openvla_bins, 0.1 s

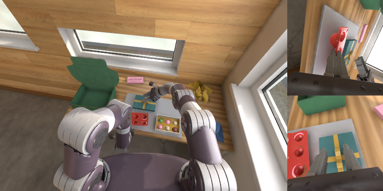R 9 18 997, -72 30 62, 19 -78 60, 40. L -97 198 891, 6 -27 96, 5 -96 -27, 2. Base. Camera 896, 0 -61 -80

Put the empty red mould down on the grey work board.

128 128 128 128 128 128 109 128 128 128 128 128 128 0 128 128 128
